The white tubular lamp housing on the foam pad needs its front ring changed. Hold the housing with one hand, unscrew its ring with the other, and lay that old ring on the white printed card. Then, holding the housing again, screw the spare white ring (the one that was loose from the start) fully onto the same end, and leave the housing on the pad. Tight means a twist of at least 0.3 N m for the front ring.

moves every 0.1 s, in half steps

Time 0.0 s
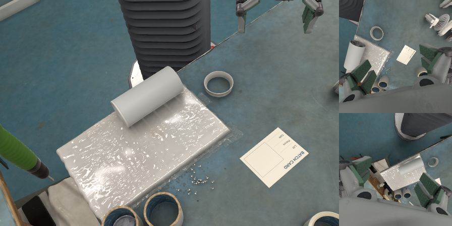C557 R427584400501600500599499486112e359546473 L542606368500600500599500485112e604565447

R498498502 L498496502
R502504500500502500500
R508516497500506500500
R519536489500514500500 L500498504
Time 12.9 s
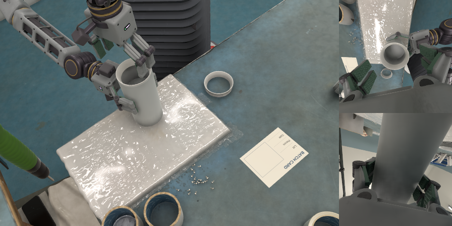C557 R463659368584500445555500584089e347632469 L461624370500600500418500558110e551574415

L514526507500534500490
L512532507500530500500
L508530505500522502497
L506526502500512502500e504510498
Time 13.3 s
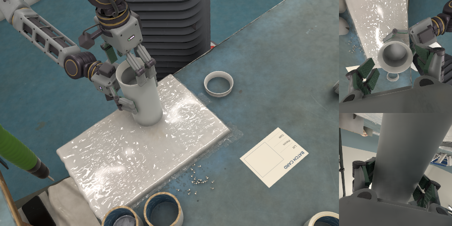C557 R463659368584500445555500584089e347632469 L463631370500600500431500572099e554578414

L504518502e498504498
Le494504498
hold
L502498502
hold
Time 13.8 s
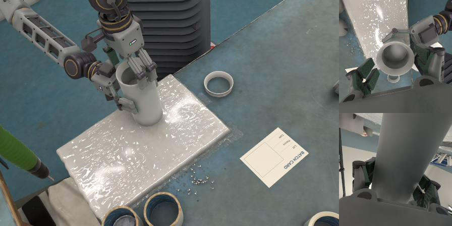C557 R463659368584500445555500584089e347632469 L463633370500600500432500573099e554578414

L502498502500500500480
hold
hold
hold
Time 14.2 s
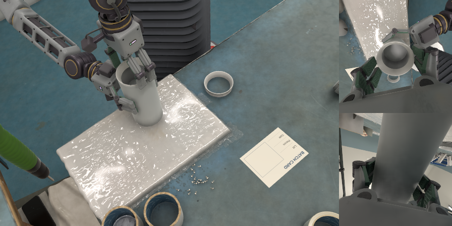C557 R463659368584500445555500584089e347632469 L463633370500600500432500573089e554578414

L502496502500498500500
L502498502500484500500
L502498502500466500500
L502498502500440500500
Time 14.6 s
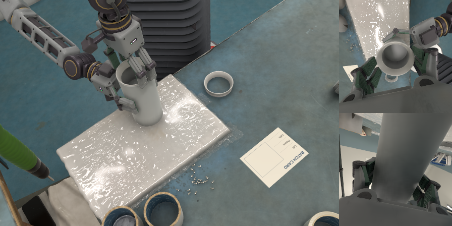C557 R463659368585500447553500585089e347631468 L463633370500600500425500566088e554578414

L502498502500424500500e496492502
L502498502500432500500
R500496500 L502498502500454500500
L502498502500468500500
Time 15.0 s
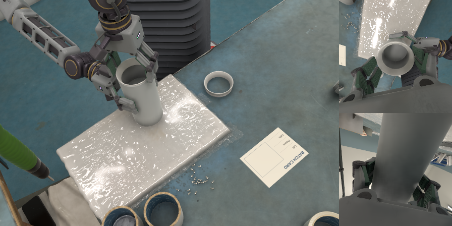C557 R463659368584500446554500584089e347632469 L463633370500600500404500527088e554576414

L502498502500470500500
L502498502500470500500
L502498502500472500500e496494502
L502498502500458500500
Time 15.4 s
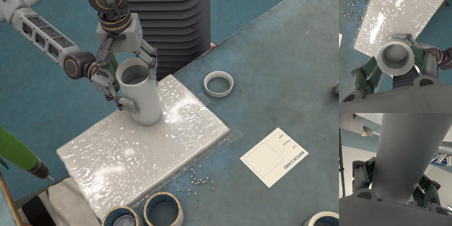C557 R463659368584500446554500584089e347632469 L463633370500600500400500507088e554576414

L502498504500434500500
L502498502500418500500e494492502
L502498502500414500500
L502498502500414498500
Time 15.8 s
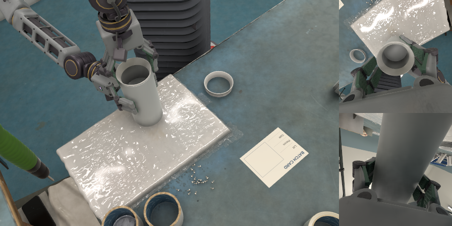C557 R463659368584500446554500584089e347632469 L463633370500600500411500455088e554573415

L502498502500414498500e492488503
L504498502500414500500
L504498504500414500500
L504498504500414498500e490488503
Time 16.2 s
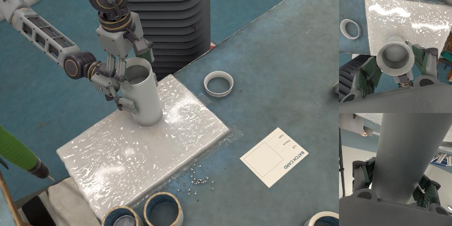C557 R463659368584500446554501584089e347632469 L463633370500600500454500411088e554571416

L502498502500412498500
L502498502500412498500
L502498502500414500500e490486503
L504498502500414500500
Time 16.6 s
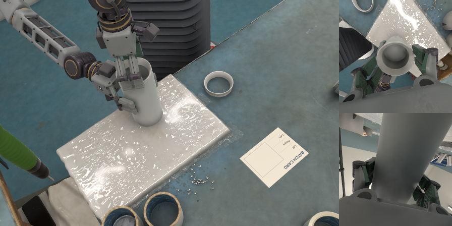C557 R463659368584500446554500584089e347632469 L463633370500600500515500401088e552568417

L502498502500414500500
L502498502500414500500e490490503
L502498502500414500500
L504496502500412500500e490486505
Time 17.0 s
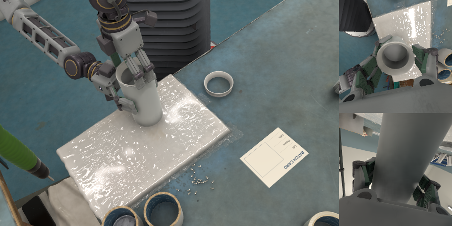C557 R463659368584500446554500584089e347632469 L463633370500600500564500423088e551564418

L504496502500412500500
L502496502500414500500e488484505
L502496502500414500500
L502496502500414500500
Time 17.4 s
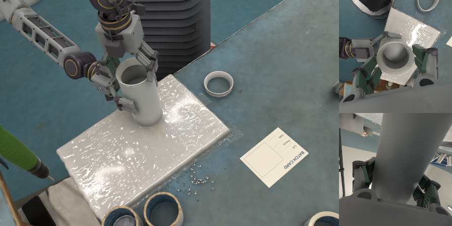C557 R463659368584500446554501584089e347632469 L463633370500600500598500483088e550560420

L502498502500412500500e485484507
R502496502 L504496502500410500500
L504496504500410500500
L502496502500410500500e483482509
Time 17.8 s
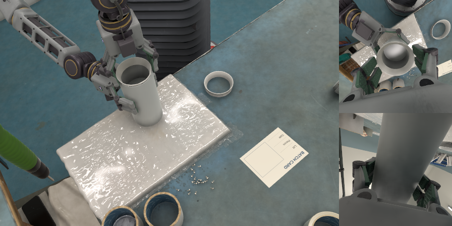C557 R463659368584500446554501584089e347632469 L463633370499600500589500545088e549557422

L502496502500408498500
L502496502500408498500
L502496502500410500500e483482511
L504496502500410500500
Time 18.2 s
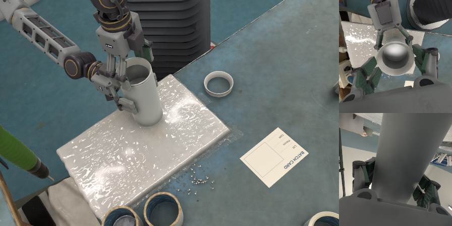C557 R463659368584500446554500584089e347632469 L463633370500600501543500590088e546552424

L502496502498410500500
L502496502500410500500e477482512
L502496502500432500500
L502496502500466500500
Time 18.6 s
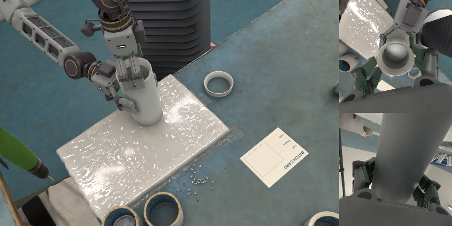C557 R463659368584500446554500584089e347632469 L463633370499600500485499599088e542547427

hold
hold
L504496502498500500511
hold
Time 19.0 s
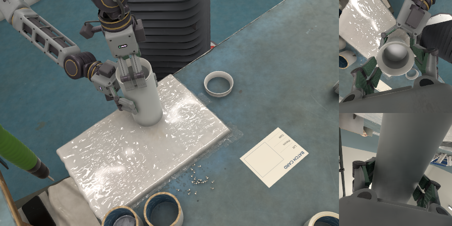C557 R463659368584500445555500584089e347632469 L463633370500600500481500598091e542547428

hold
hold
L502498502500510500500
L500498504502542500500e522544469
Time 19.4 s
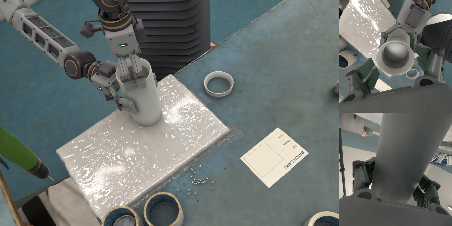C557 R463659368584500445555500584089e347632469 L463633370500600500483500599099e542547428

L500498504502574500500e542578451
L504500500500590500500e546596447
L504500502500592500500e535598454
L504498502500588500500e522578467
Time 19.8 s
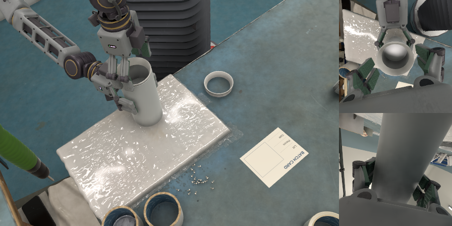C557 R463659368584500445555500584089e347632469 L463633370500600500533500594099e551564418

L502498502500586500500
L500496504500586500500
L500498504500584500500e496518494
L502498502500584500500
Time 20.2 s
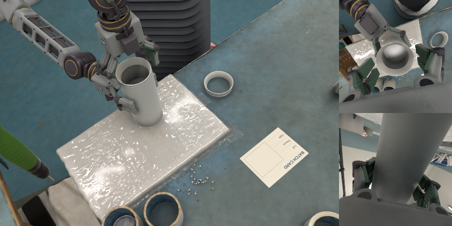C557 R463659368584500445555500584089e347632469 L463632370500600500582500557099e553571416

L502498502500584502500e498514496
L502496502500584502500
L502496502500584500500
L502498502500584500500e494514494
